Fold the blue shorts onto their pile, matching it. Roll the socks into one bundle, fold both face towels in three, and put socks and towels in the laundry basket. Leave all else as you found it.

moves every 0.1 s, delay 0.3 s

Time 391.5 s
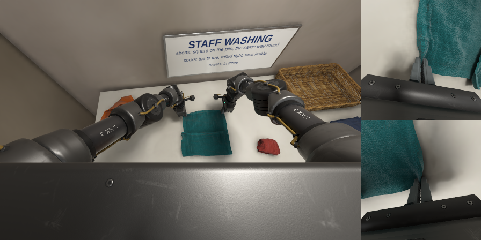C563 R573708369495600500499500600004e577600320 L510707362530595500505498400004e471605309 E500563

R500502500
hold
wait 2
R501497499501501501500 L500498503502498499500e498495505
R500491499501501502500 L499493501502499499500e498491508
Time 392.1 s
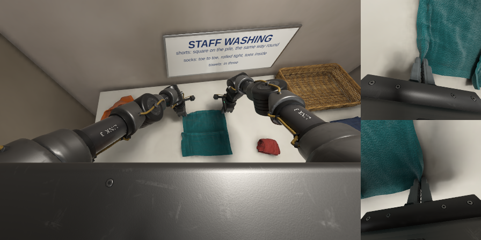C563 R572708369495600500499500600004e577600320 L510707362530595500505498400004e471605309 E500563

R501488498502501503500 L499491497e491489512
R500488497 L500490491e480492514
R501487495501500502500 L499488492501501500500e465496517
R499486494502500502500 L499485493e456499515
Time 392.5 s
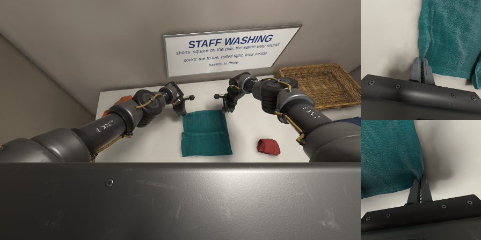C563 R572705368494600501500499600004e586597320 L510705362531595502506500400004e470602311 E500563

R499485492502500503500 L499484494502501499500e456501511
R499485490503500504500 L500485492503501498500e459501509
R500484489503500504500 L502485490503501498500e464501505
R501485488503500504500 L501486488503501498500e468501504
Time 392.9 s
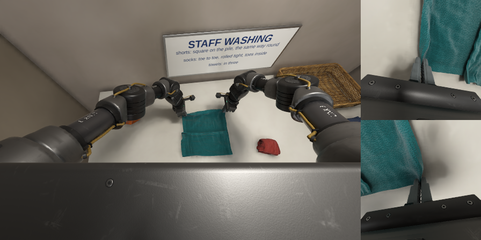C563 R573700366491600503500497600004e598592319 L510700359531595503505502400004e455601316 E500563

R500485488503499504500 L501486488503501499500
R499485486503499504500 L499486487504501499500
R499485484503500504500 L500485486504501498500
R500484480504500505500 L500485482505501498500
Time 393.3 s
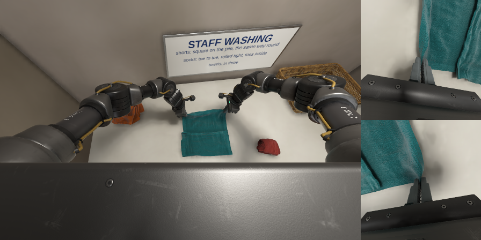C563 R572694362486599507500493600004e609589315 L510695355533594507504506400004e442602318 E500563

R500484477505499505500 L501484479505501498500
R500484474505499506500 L500484476505501499500
R499484473505499506500 L500485476506501499500
R499485472506499506500 L500487475506501499500
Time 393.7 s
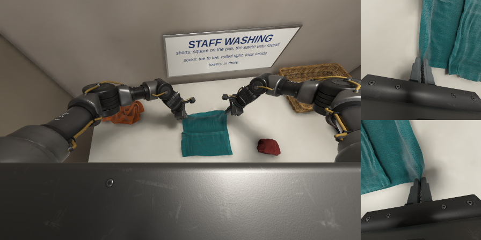C563 R573688355480597512500488599004e622586308 L510689348535593512503512401004e432602318 E500563

R499487471506499505500 L500488474506501499500
R500490471506499504500 L500490475506501499500
R500493473506500503500 L500494475506501499500
R500498473505500502500 L500498475505501500500
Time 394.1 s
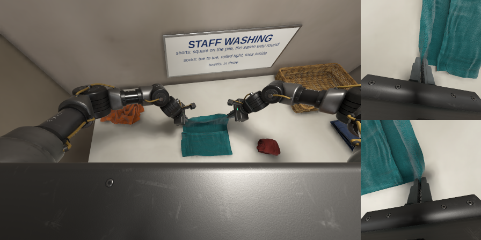C563 R572682344473594519500480598004e633584298 L510683339536591519502520402004e425603316 E500563

R499501474505500502500 L500501475505501500500
R499504474505499501500 L500504476505500500500
R500507473506499501500 L500507475506500500500
R500509473506500501500 L500508475506500501500
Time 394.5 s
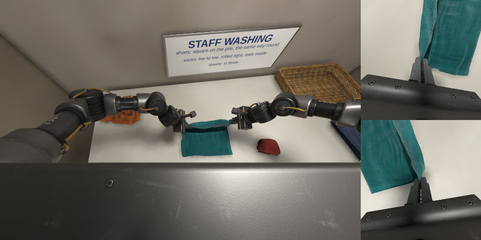C563 R572681334470592525500474596004e640585290 L510682330537590525501527404004e422606314 E500563

R500511473506500501500e508507480 L500509475506500501500
R500512475505500500500 L500511476505500501500
R499512476505500500500 L500512477505500500500
R500512479505500500500 L499512480505500500500
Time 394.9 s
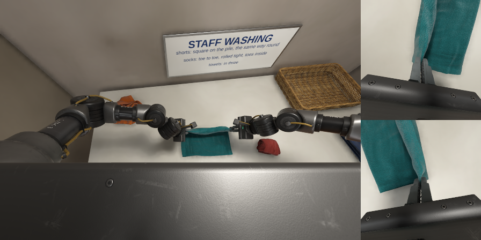C563 R572684324469590532500467594004e644587281 L510685320536588532501534406004e421611310 E500563

R500512481505500500500 L499511483505499501500
R500512484505500500500 L500511485505499501500
R500512486505500500500 L500511486505500501500
R500512487505500500500 L500511488505500501500
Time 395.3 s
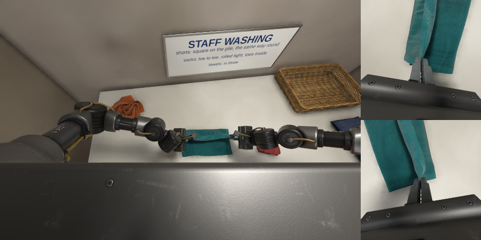C563 R572689315469588537500461592004e646591275 L510689312535586537501539408004e421615306 E500563

R499512488505500500500 L500511489505500501500
R499513488505500500500 L500512489504499501500
R500513489505500499500 L500513490504499502500
R500514490504501499500 L500514491504499502500
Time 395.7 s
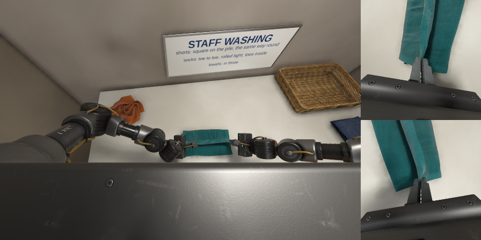C563 R572693310469585542500456590004e646595270 L510693307534584543501545411004e425616306 E500563

R500514492504501499500 L500514492504499502500
R500515493504501498500 L500514494504499502500
R500515494504501498500 L500514496504499502500
R500510496 L500511497
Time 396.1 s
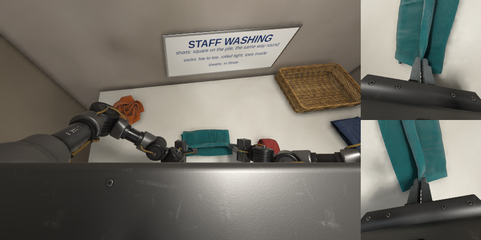C563 R572699306470583547500451587004e644601266 L510699304531583547501549413004e431616307 E500563

hold
hold
hold
hold
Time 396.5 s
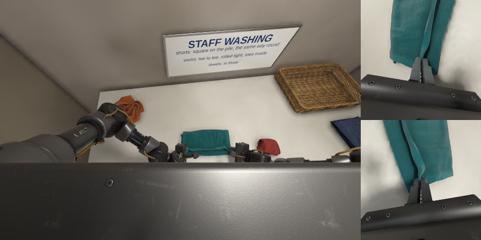C563 R572703304472582550500448585004e642605264 L510703302529581550501552415004e436617306 E500563

R500500500
hold
R500500500501500500510 L500500500500500500510
R499500500501500500504 L499499500500500500504
R499500500500500500508 L499499500500500500508
R500499499
R500498499500500500511 L500499500501500500512
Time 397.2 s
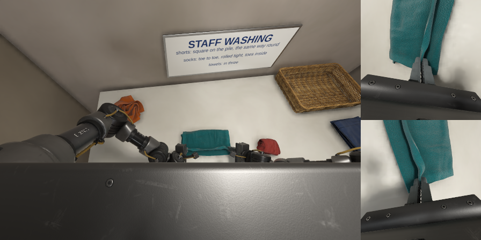C563 R572703304472582550500448585004e642605264 L510703302529582550501552415004e436617306 E500563

hold
R500499499500500500506 L501499500500500500505
R500499499 L500499500
R500499499 L500499499
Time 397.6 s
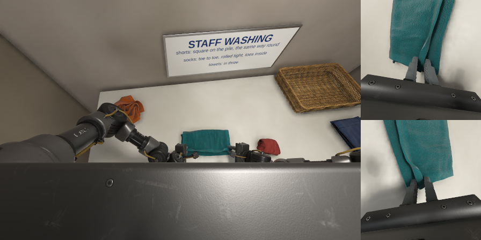C563 R572702304472582550500448585018e642605264 L510703302529581550501553415019e436617306 E500563

R500499496 L500499497
R500498493 L500499494
R500498490 L500498490
R500498488 L500498487
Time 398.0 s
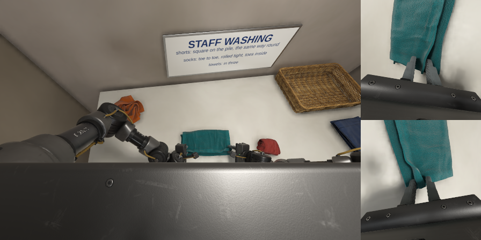C563 R572702304472582550500448585024e642604263 L510702302529581550501552415024e436617306 E500563

R500498486 L499498486
R499498486 L499498486
R499498488e500501497 L500498488
R499499490 L500498490
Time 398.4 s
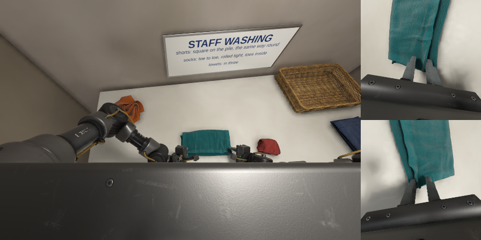C563 R573701300472582550500448585024e643604261 L510702298529581550501552415024e438617306 E500563

R500495493 L499495492
R500491495 L497491495
R500485497 L496485497
R500482497 L495482497
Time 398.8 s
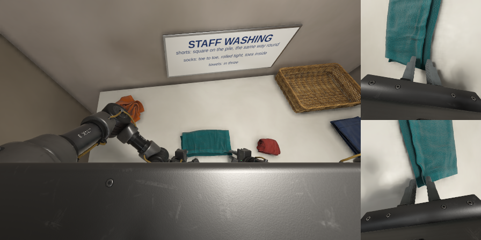C563 R572701295472582550500448585024e643604260 L510701294529581550501552415024e440617306 E500563

R499480496 L494480496
R499480496 L494480496
R500481496 L495482496
R500484498 L495485497
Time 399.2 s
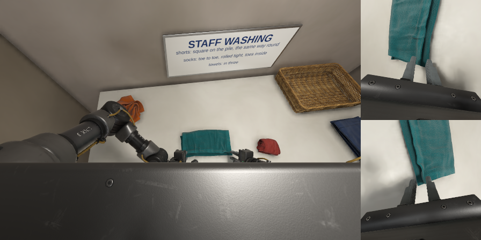C563 R572695294472582550500448585024e646601258 L509695292529581550501552415024e438615308 E500563

R500490498 L497490498
hold
hold
hold
